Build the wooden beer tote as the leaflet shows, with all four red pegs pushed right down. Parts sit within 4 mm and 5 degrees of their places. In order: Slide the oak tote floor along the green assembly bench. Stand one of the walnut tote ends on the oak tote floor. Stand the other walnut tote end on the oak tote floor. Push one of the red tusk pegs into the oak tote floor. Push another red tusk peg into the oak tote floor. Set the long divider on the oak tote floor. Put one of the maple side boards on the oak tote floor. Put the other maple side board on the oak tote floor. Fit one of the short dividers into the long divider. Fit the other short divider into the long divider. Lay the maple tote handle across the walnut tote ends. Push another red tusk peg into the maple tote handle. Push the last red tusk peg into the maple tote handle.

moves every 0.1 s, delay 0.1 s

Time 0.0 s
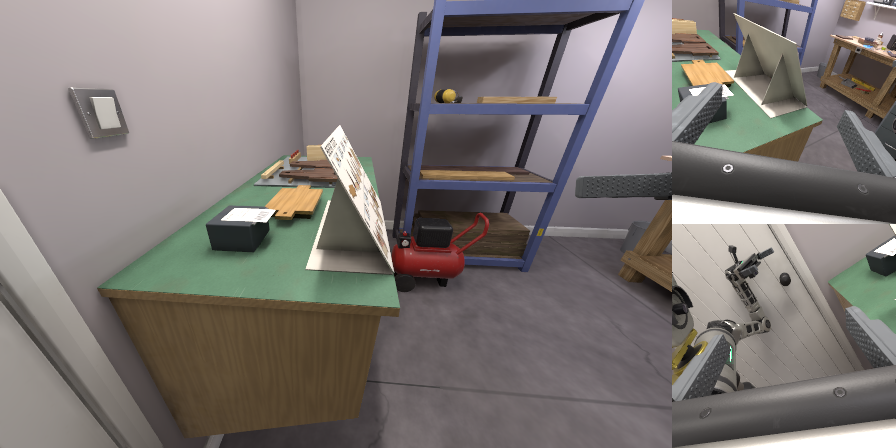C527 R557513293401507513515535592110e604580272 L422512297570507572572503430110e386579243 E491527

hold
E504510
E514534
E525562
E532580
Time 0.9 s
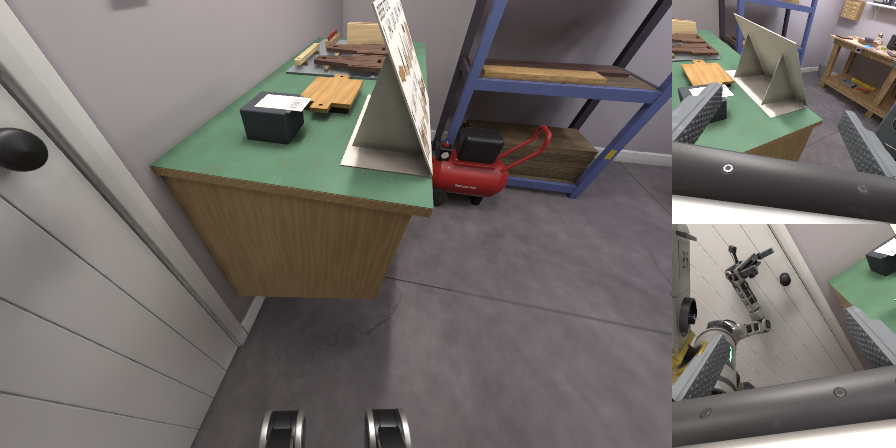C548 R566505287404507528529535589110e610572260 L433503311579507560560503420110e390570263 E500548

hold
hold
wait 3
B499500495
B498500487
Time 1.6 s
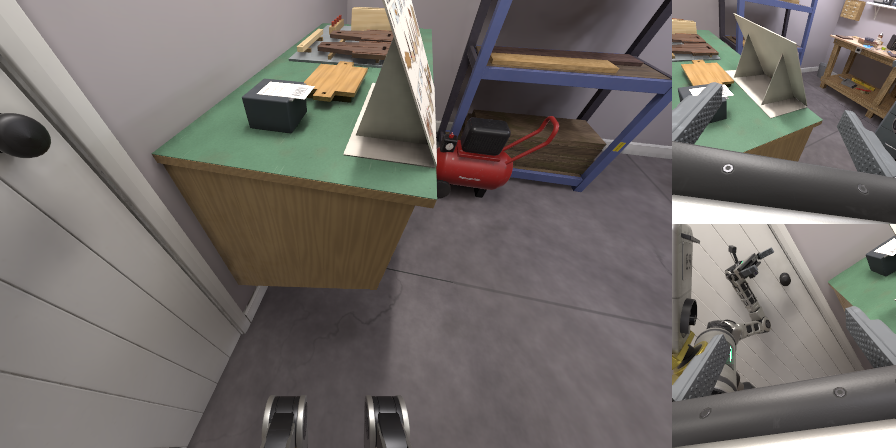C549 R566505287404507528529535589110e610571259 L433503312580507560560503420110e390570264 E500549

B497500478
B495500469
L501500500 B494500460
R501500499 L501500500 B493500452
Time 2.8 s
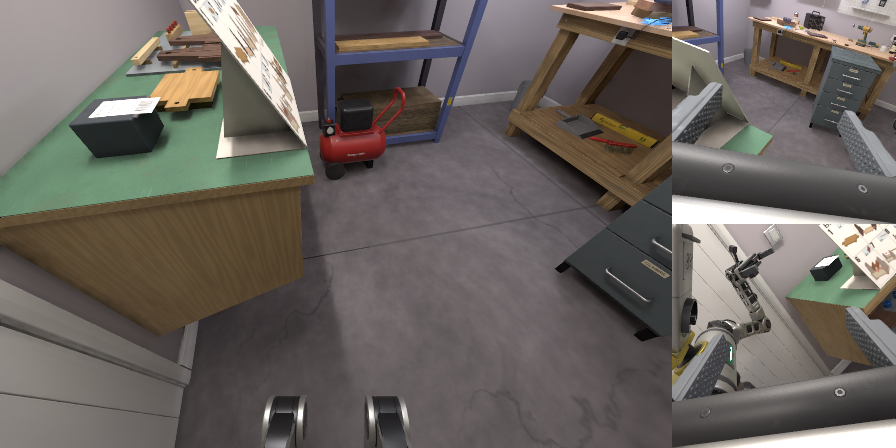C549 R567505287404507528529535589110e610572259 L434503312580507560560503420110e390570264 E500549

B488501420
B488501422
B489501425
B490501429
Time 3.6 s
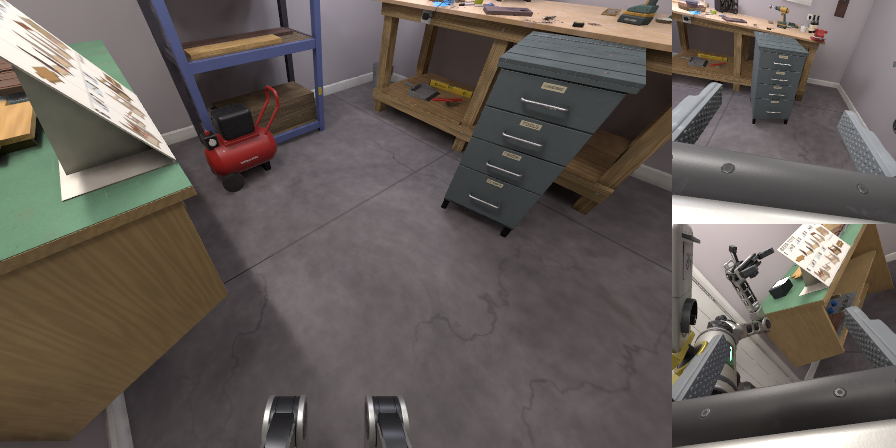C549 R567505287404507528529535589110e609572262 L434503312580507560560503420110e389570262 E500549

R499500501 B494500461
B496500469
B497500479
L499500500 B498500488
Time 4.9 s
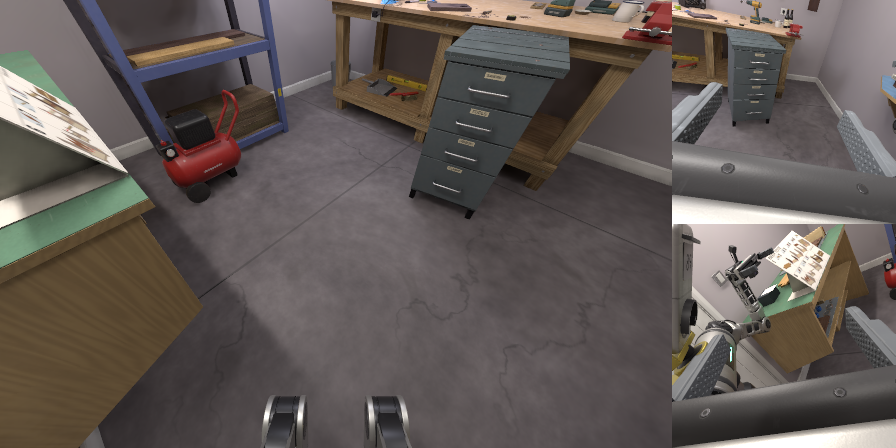C549 R566505287404507528529535589110e610572259 L433503312580507560560503420110e390570264 E500549

R500478500e501478500 L500478500e499479500
R500474500e503474501 L500474500e497474501
R500476500e502477501 L500476500e498477501
R500480500e500480500 L500480500e500480500
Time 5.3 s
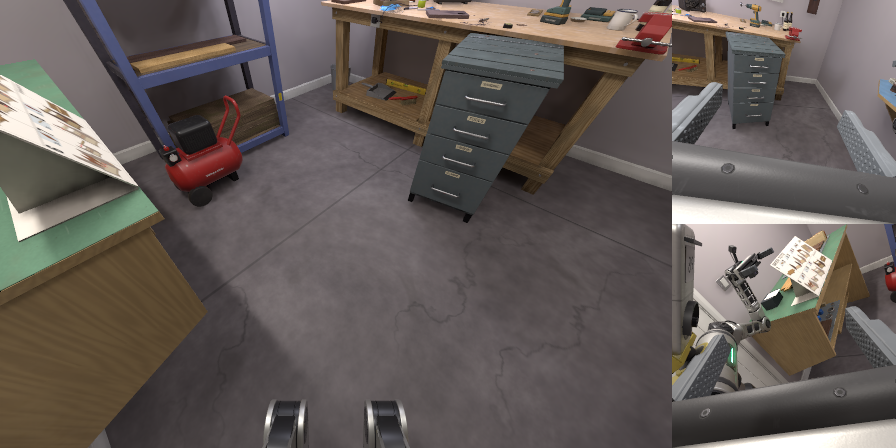C549 R566503287404507528529535589110e611571260 L433501312580507560560503420110e389570264 E500549

R500481500e500481500 L500480500e501481500
R500480500e500480500 L500480500e500480500
R500481500e499481500 L500481500e501481500
R500480500e500480500 L500480500e500480500
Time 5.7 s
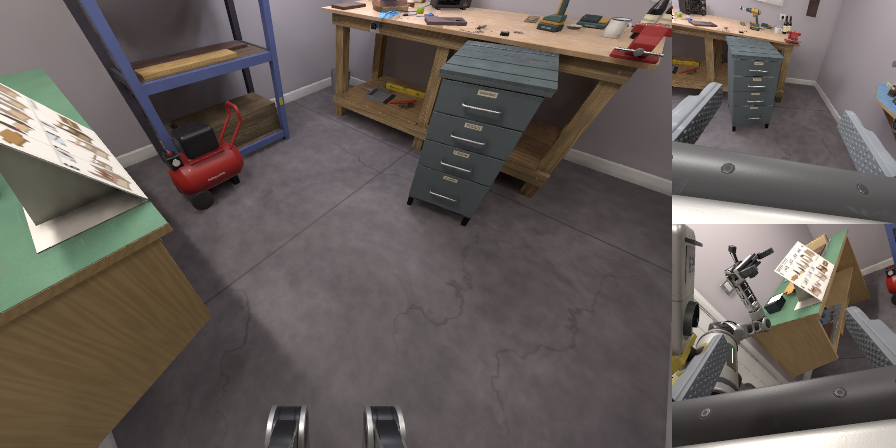C549 R566503287404507528529535589110e611571260 L434501312580507560560503420110e389569264 E500549

R500481500e500481500 L500481500e500481500
R500481500e500481500 L500481500e500482500
R500481500e500481500 L500481500e500481500
R500481500e500481500 L500481500e500481500
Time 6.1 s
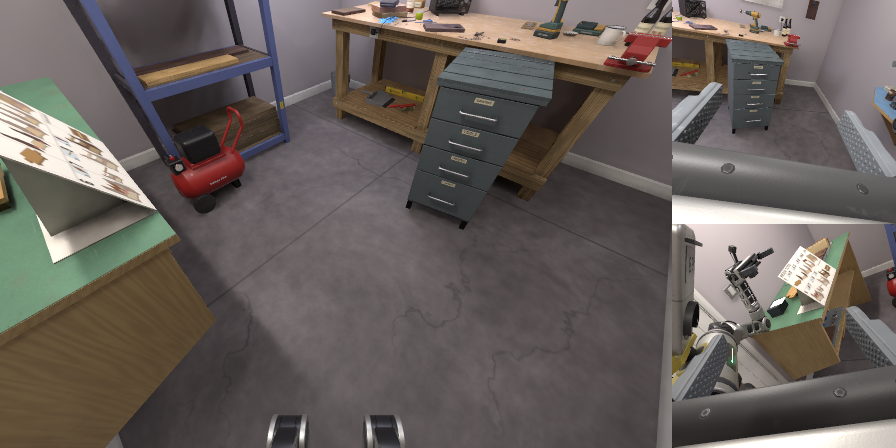C549 R566503287404507528529535589110e611571260 L434501312580507560560503420110e389569264 E500549

R500482500e499482500 L500482500e501482500
R500482500e499482499 L500482500e501482500
R500484500e498484499 L500484500e502484499
R500489500e496489499 L500489500e503489498
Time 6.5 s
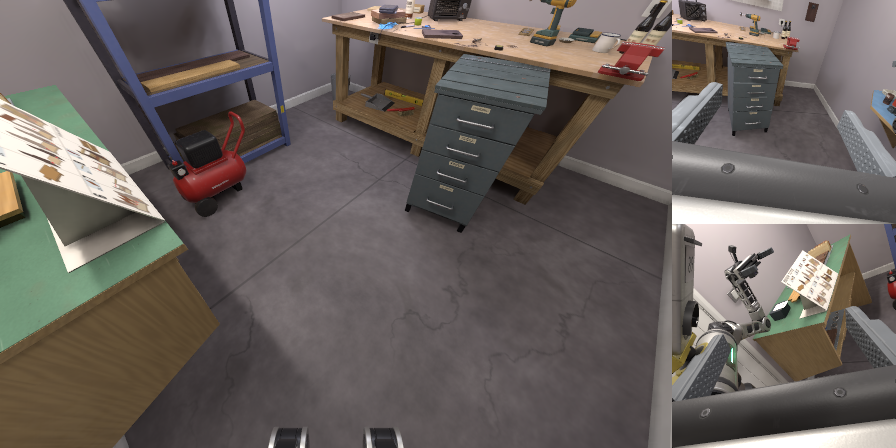C549 R566504287404507528529535589110e611571259 L434502312580507560560503420110e389570264 E500549

hold
hold
hold
hold
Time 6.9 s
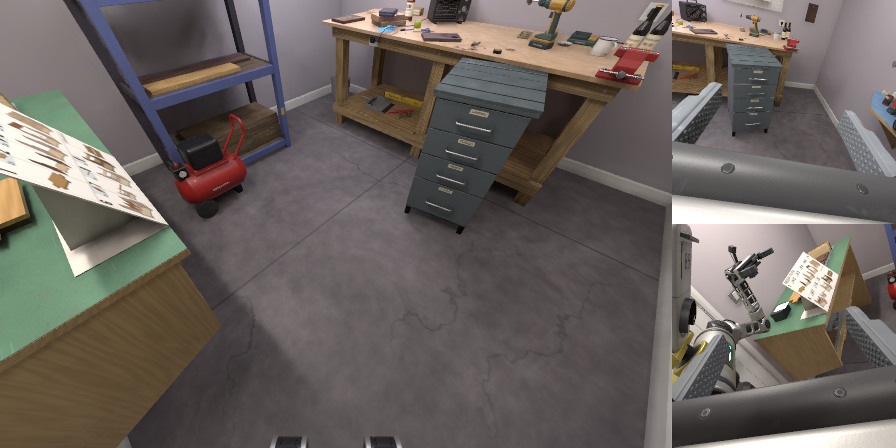C549 R566505287404507528529535589110e610572259 L434503312580507560560503420110e390570264 E500549

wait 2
L501500501499500501500
L504503502497500502500
L509506504493499503500e497493504
L513510506489498505500e496488506
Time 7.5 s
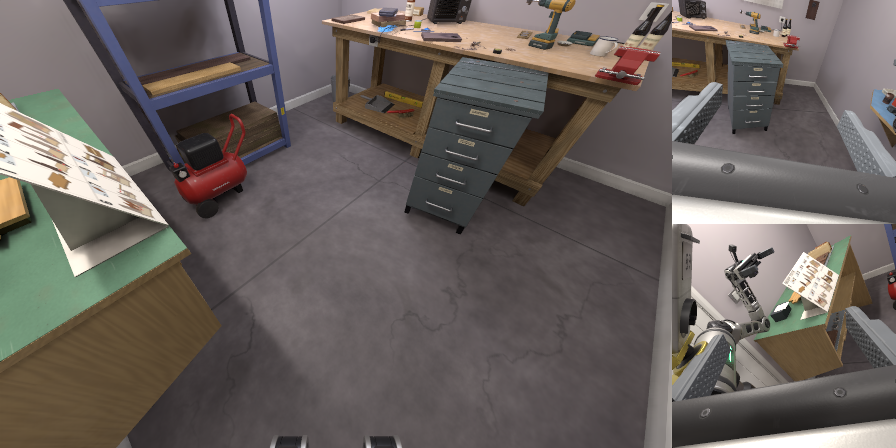C549 R566505287404507528529535589110e610572259 L435504312579511560560501420110e389568264 E500549

L514514508487496508500e493484506
L514517508484494509500e491480506
L512521509482491510500e489477504
L508524509481487511500e488475502
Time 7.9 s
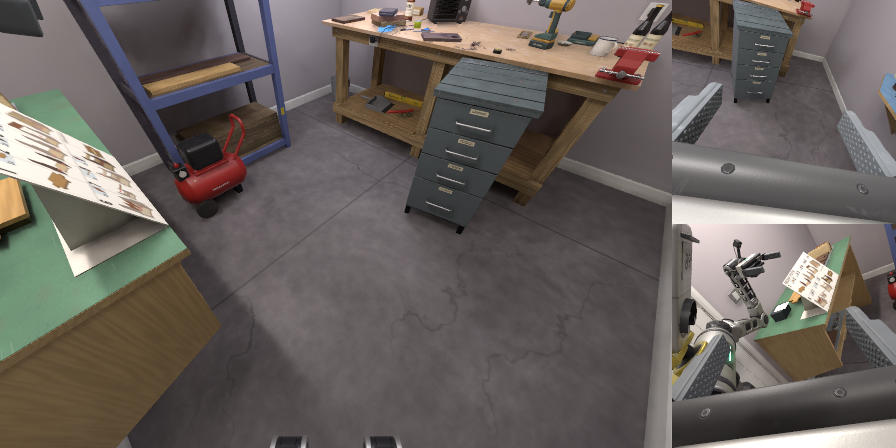C549 R566505287404507528529535589110e610572259 L441511316572533561566492425110e385560267 E500549

L502526509481483511500e489474502
L496527508482480511500
L490527507484478511500
L483525505486476510500e490475495
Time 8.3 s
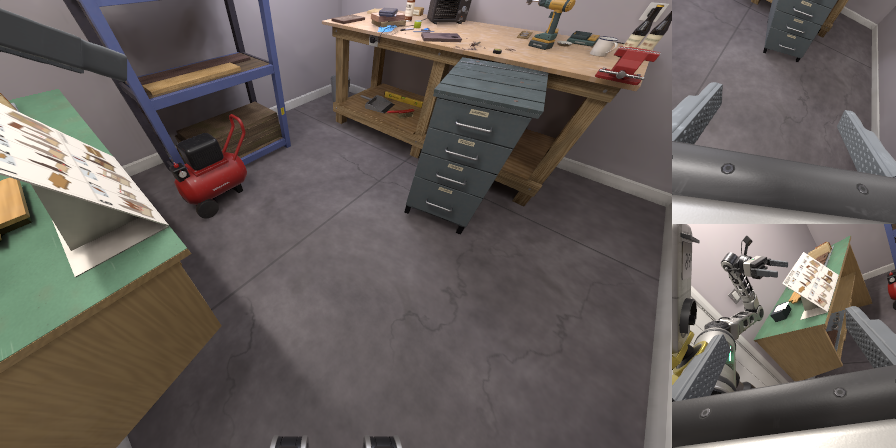C549 R566505287404507528529535589110e610572259 L441523320547561563585487449110e380548267 E500549

L478522503488475509500e489478492
L475520501491474508500e491479491
L475517500494475506500e493483491
L476513498495478505500e494486492
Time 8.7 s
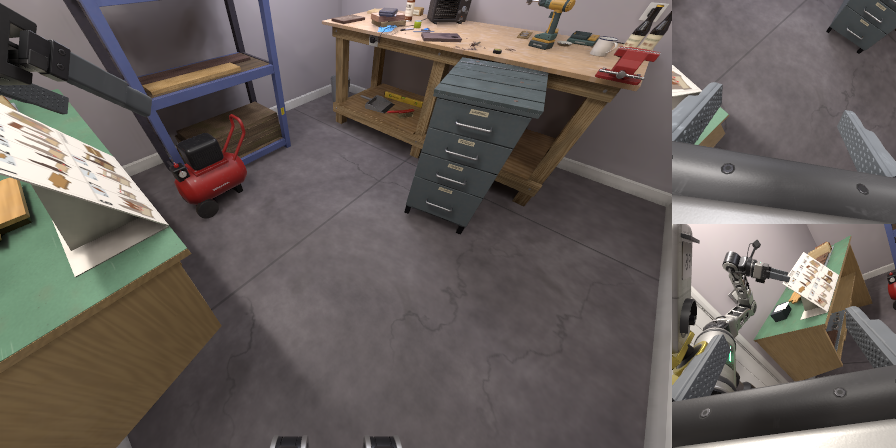C549 R566505287404507528529535589110e610572259 L431532321513576564599494487110e376539263 E500549

L478510497497482504500e495488491
L482507497498485503500e496491493
L488505498499490502500e498492495
L493502499499495502500
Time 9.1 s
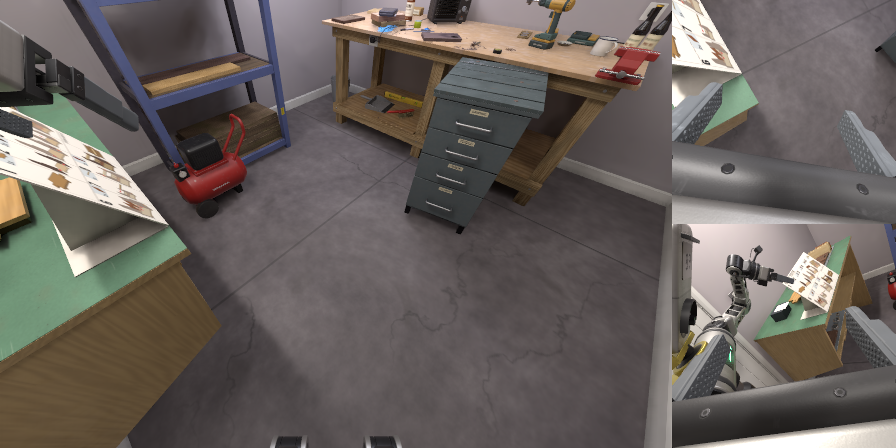C549 R566505287404507528529535589110e610572259 L423536320492579561599499514110e375535260 E500549

L498501500500498501500
L500500500
hold
hold
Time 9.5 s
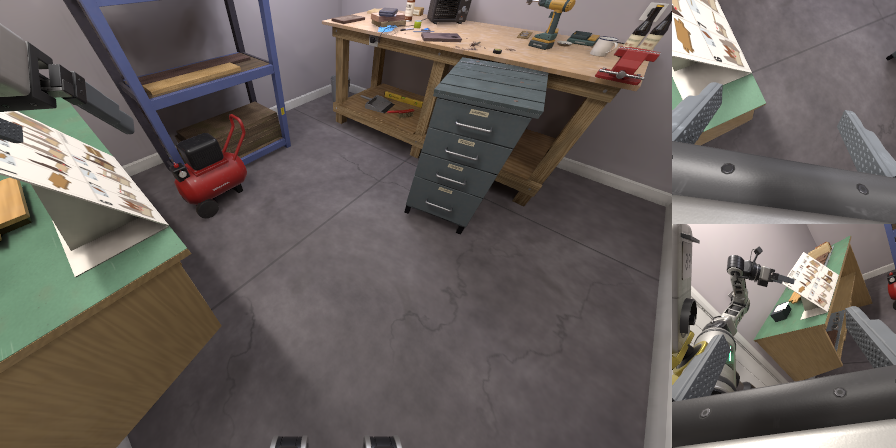C549 R566505287404507528529535589110e610572259 L422537320490579561599500517110e375535260 E500549

hold
R499501501499500499500
R496502504498501497500
R492504509495502495500e503493504
R489507513493504492500e503491508
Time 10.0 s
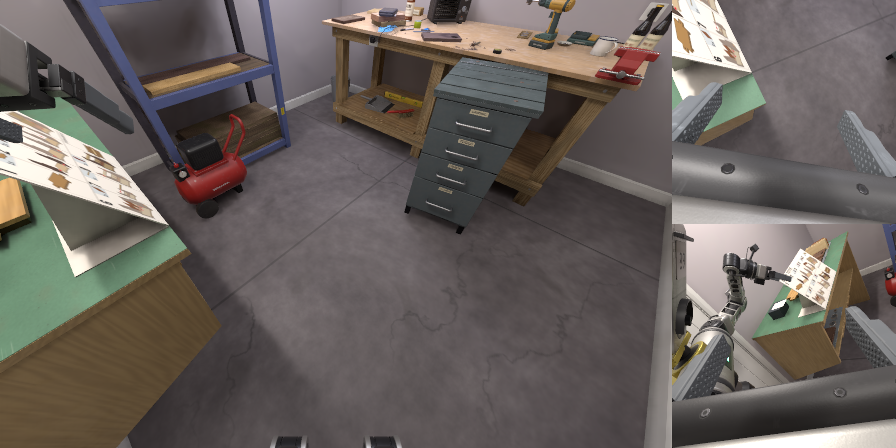C549 R565506288405511529531536588110e610571259 L422537320490579561599500517110e374535260 E500549

R486511516491505489500e506487507
R485514518490507487500e508484506
R486517520489510485500e508482507
R489519523488512484500e508480507
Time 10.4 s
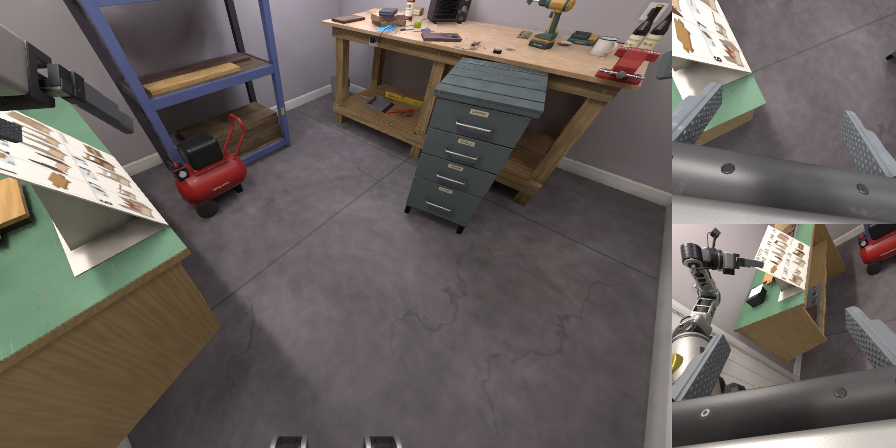C549 R558512297413535535548542577110e614563263 L422537320490579561599500517110e375535260 E500549

R492522524488515483500e509477505
R496524523489517482500e510476502
R501524522490520482500e510475501
R507524521491522482500e509477501
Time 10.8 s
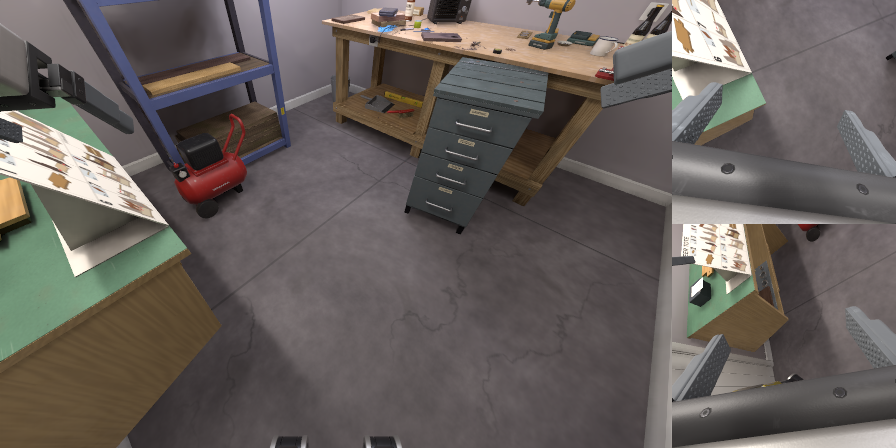C549 R557522307437562546576537554110e618553264 L422537320490579561599500517110e375535260 E500549

R513523520493523483500e509477498
R518520518495523484500e509476495
R521517515497523486500e508479494
R523515512498522488500e507482493
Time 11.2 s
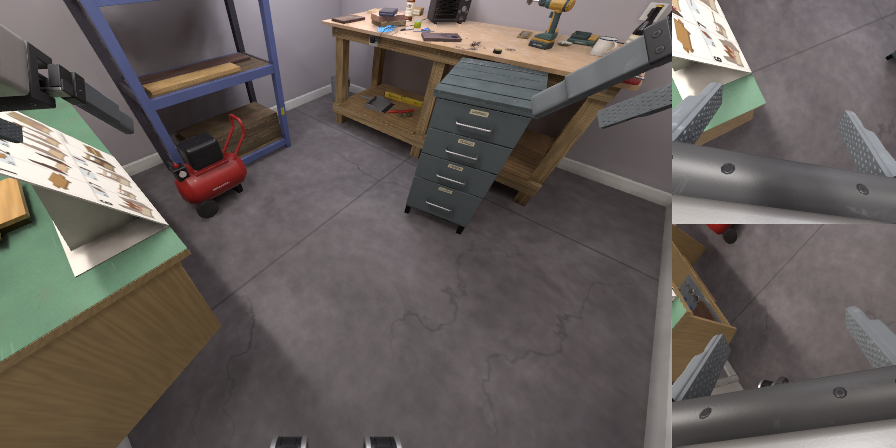C549 R564531315472578556596519520110e621543263 L422537320490579561599500517110e375535260 E500549

R524512510500520489500e506483492
R523509507501518490500e505486493
R521507504501516492500e504490494
R518505503501513494500e503490494
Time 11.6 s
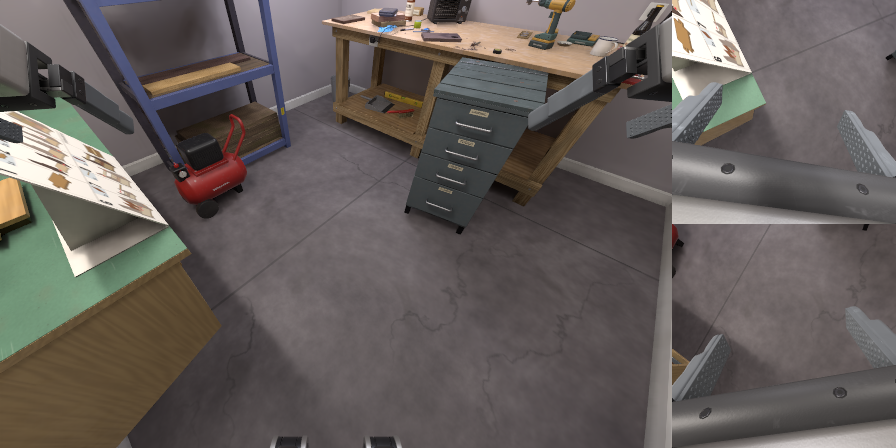C549 R574536318501580560600505492110e624537260 L422537320490579561599500517110e375535260 E500549

R513503502501509495500e503492495
R509502501501506497500
hold
R501500500
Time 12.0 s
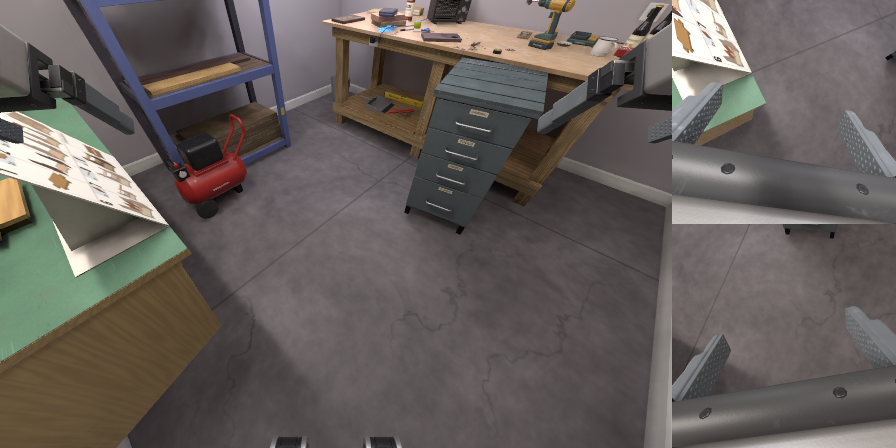C549 R578537319511579560598500482110e624535258 L422537320490579561599500517110e374535259 E500549

hold
R500500500
hold
Le499497498
Le497489493
Le496485490
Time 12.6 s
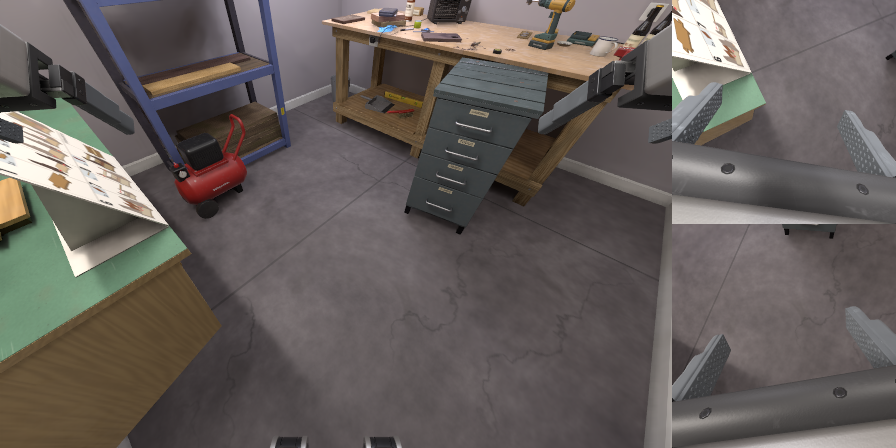C549 R578537319510579560598500483110e625535258 L422537320490579561599500517110e374534259 E500549

Le497485490
Re500499500 Le497487490
Le497485488
Le498488490
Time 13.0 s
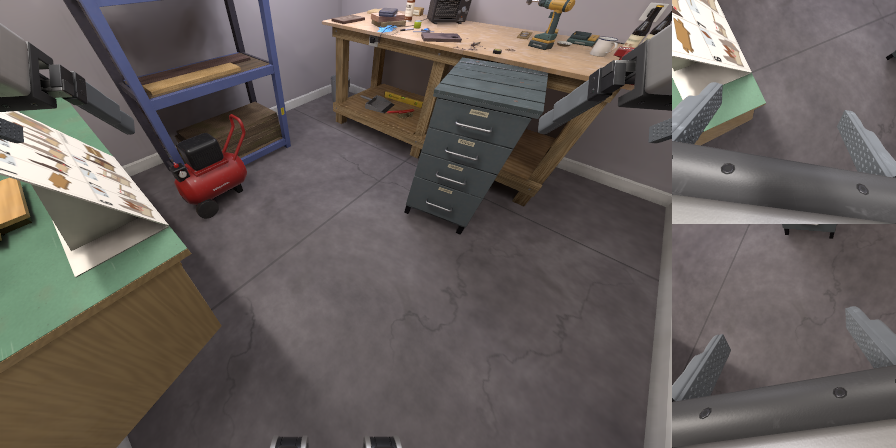C549 R578537319510579560598500483110e625535258 L421537320489579561599500517110e372527254 E500549

Le499491493
Le500491494
Le499491493
hold
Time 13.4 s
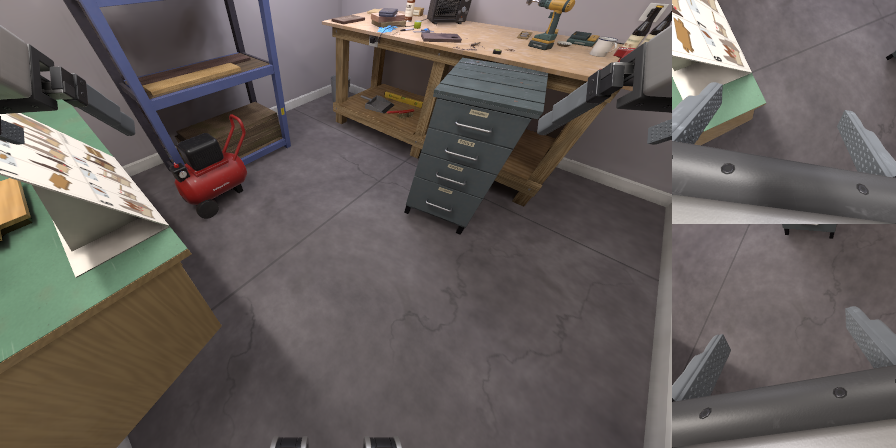C549 R578537319510579560598500483110e625535258 L422537320490579561599500517110e372524252 E500549

Le500493495
hold
Le500492495
hold
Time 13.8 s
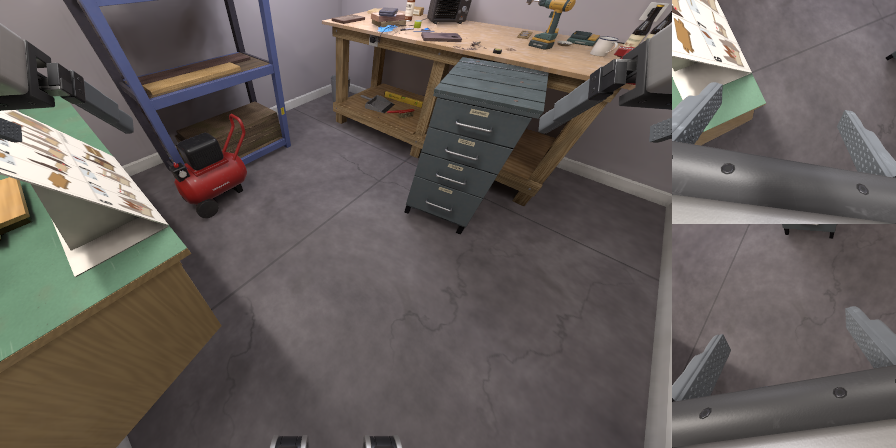C549 R578537319510579560598500483110e625535258 L422537320490579561599500517110e372520249 E500549

Le500493495
Le500492494
Le501491495
hold
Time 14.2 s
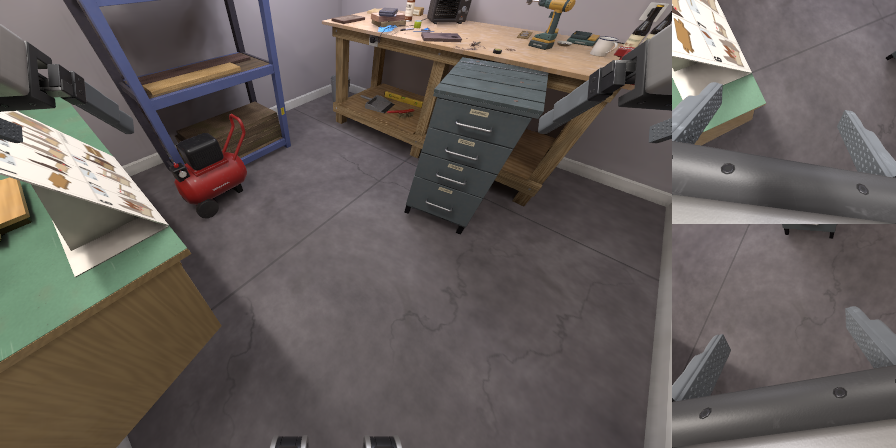C549 R578537319510579560598500483110e625535258 L422537320490579561599500517110e372518247 E500549

hold
Le501497499
hold
hold
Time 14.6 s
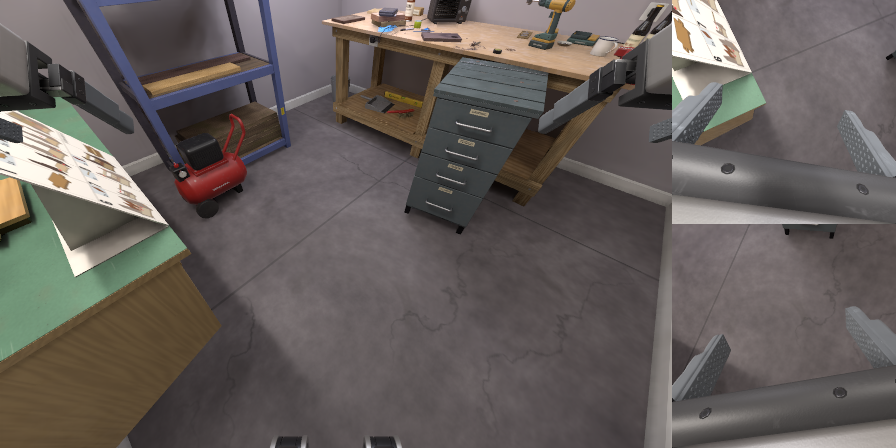C549 R578537319510579560598500483110e625535258 L422537320490579561599500517110e372516246 E500549

hold
hold
B504500501
B510500503
B518500505
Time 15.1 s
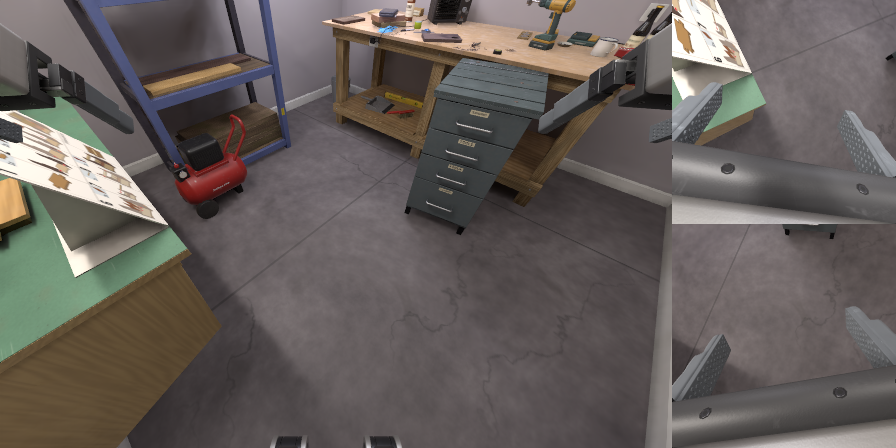C549 R578537319510579561598500483110e625535259 L422537320490579561599500517110e372516247 E500549

B525500507
B531500509
B537501511
B543501512
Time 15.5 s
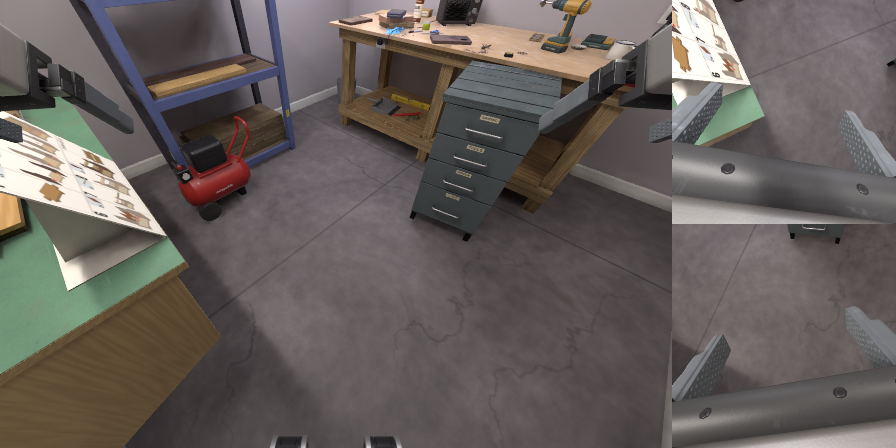C549 R578537319510579561598500483110e624535258 L422537320490579561599500517110e372516247 E500549

B548501514
B552500515
B557500516
B561501518
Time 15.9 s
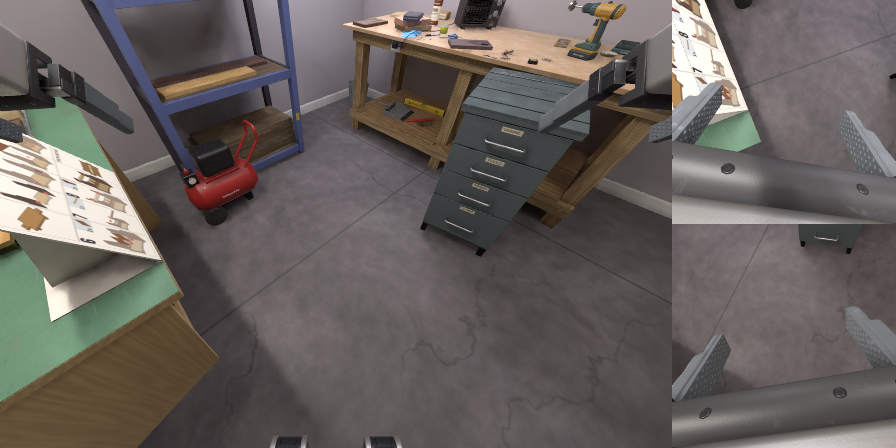C549 R578537319510579560598500483110e625535254 L422537320490579561599500517110e372516244 E500549

B565502519
B567501519
B569501520
L500500500 B571501521
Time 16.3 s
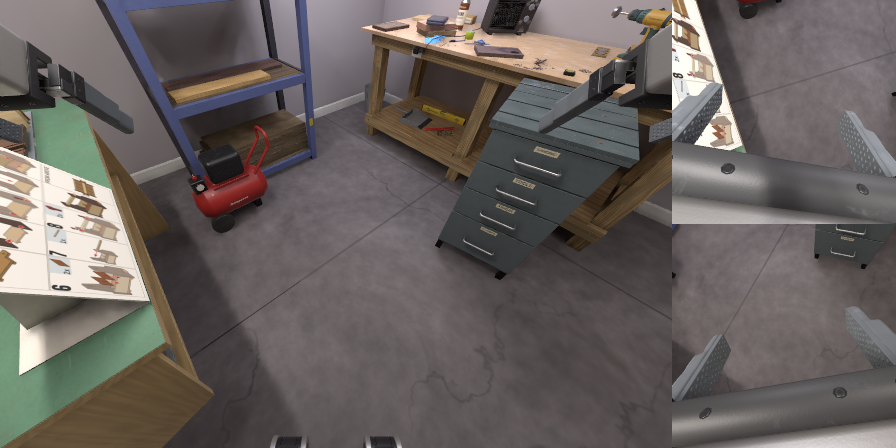C549 R578537319510579560598500483110e624535258 L422537320490579561599500517110e372516246 E500549

B572502521
R499500501 B572502520
B571501520
B569501520
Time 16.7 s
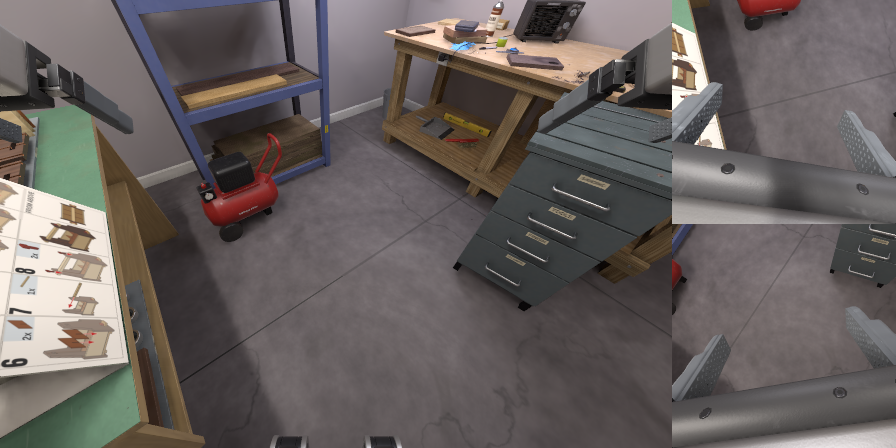C549 R578537319510579560598500483110e625535258 L421537320490579561599500517110e372516246 E500549

B567501520
B565501519
L500500500 B562501518
B559501517
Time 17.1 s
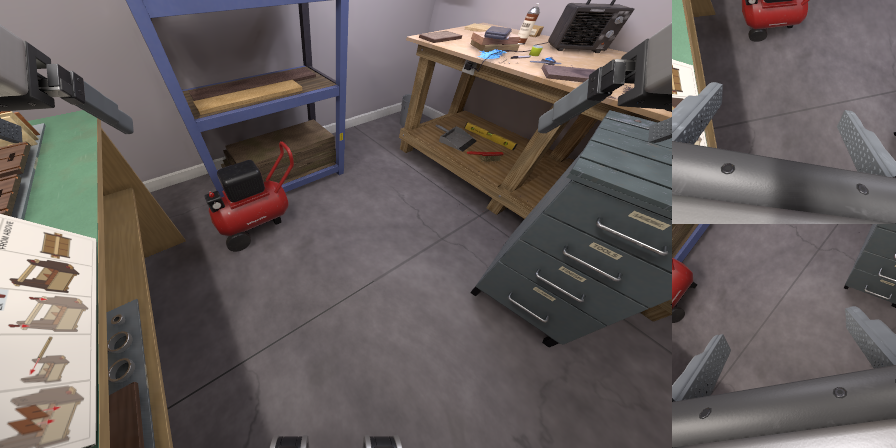C549 R578537319510579560598500483110e625535254 L421537320490579561599500517110e372516244 E500549

B554501515
B549501514
B544501513
B538500511
